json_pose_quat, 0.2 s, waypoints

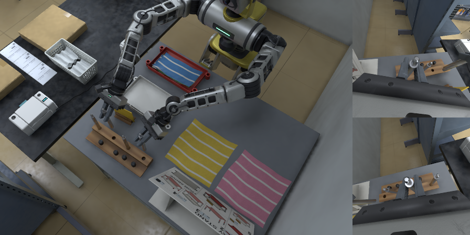R 744 -138 222, 73 3 -68, 4 -100 0, 15. L 728 47 222, 79 -22 -57, -27 -96 0, 15. Base. Camera 936 429 1236, -34 -30 -89, -65 76 -1
{"right": {"position": [0.744, -0.138, 0.222], "rotation": [0.008, -0.916, -0.017, -0.400], "gripper": 0.015}, "left": {"position": [0.728, 0.047, 0.222], "rotation": [0.063, 0.879, -0.119, 0.458], "gripper": 0.015}, "base": [0.000, 0.000, 0.000]}

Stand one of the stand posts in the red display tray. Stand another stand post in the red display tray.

{"right": {"position": [0.724, -0.155, 0.237], "rotation": [0.009, -0.916, -0.017, -0.400], "gripper": 0.000}, "left": {"position": [0.708, 0.042, 0.235], "rotation": [0.063, 0.879, -0.119, 0.457], "gripper": 0.000}}
